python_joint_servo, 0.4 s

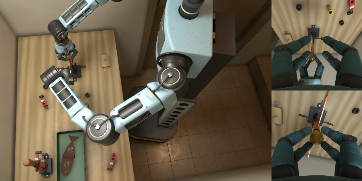R joints 76 -4 -106 40 -88 69 -168, 557 -8 204, 0 0 -100, 84 55 0, 17, tips 18 -17 131, 19 16 131, -19 17 131, -19 -17 131. L joints 70 45 -87 88 -93 61 56, 531 155 258, 10 -33 -94, 96 28 0, 24, tips 19 20 131, 19 -20 131, -19 -20 131, -19 20 131. Torso joints 915. Base. Camera 208 555 1300, -2 -36 -93, -99 -13 8
right.servo_j([1.328, -0.063, -1.851, 0.701, -1.532, 1.212, -2.929])
right.gripper.move(0.017)
right.move_thumb(0.018, -0.017, 0.131)
right.move_index(0.019, 0.016, 0.131)
right.move_middle(-0.019, 0.017, 0.131)
right.move_ring(-0.019, -0.017, 0.131)
left.servo_j([1.226, 0.792, -1.515, 1.536, -1.617, 1.072, 0.977])
left.gripper.move(0.024)
left.move_thumb(0.019, 0.020, 0.131)
left.move_index(0.019, -0.020, 0.131)
left.move_middle(-0.019, -0.020, 0.131)
left.move_ring(-0.019, 0.020, 0.131)
torso.move(0.915)
base.move(0.000, 0.000, 0.000)

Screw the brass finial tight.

right.servo_j([1.328, -0.066, -1.852, 0.698, -1.532, 1.214, -2.851])
right.gripper.move(0.008)
right.move_thumb(0.018, -0.012, 0.131)
right.move_index(0.019, 0.012, 0.131)
right.move_middle(-0.019, 0.012, 0.131)
right.move_ring(-0.019, -0.013, 0.131)
left.gripper.move(0.025)
left.move_thumb(0.019, 0.021, 0.130)
left.move_ring(-0.019, 0.021, 0.130)
